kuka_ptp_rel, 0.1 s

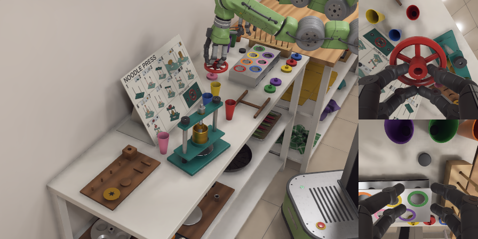R joints 50 16 64 13 45 -130 126, 384 -572 139, -13 12 -98, -64 -77 -1, 39, tips 19 -28 146, 18 27 146, -18 27 146, -18 -28 146. L joints -22 57 17 41 125 134 68, 688 -27 308, 17 2 -99, -13 99 0, 23, tips 18 19 147, 18 -20 146, -18 -8 143, -18 7 142. Torso joints 778. Base. Camera 1039 1447 1216, -12 -78 -62, -99 14 1

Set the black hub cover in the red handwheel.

R: PTP_REL {A1 0.25, A2 1.33, A3 -2.46, A4 0.18, A5 -1.05, A6 1.60, A7 -1.21}
R: GRIP(42.0)
L: PTP_REL {A1 0.07, A2 -0.10, A3 0.09, A4 0.07, A5 0.00, A6 0.06, A7 -0.10}
L: GRIP(7.8)
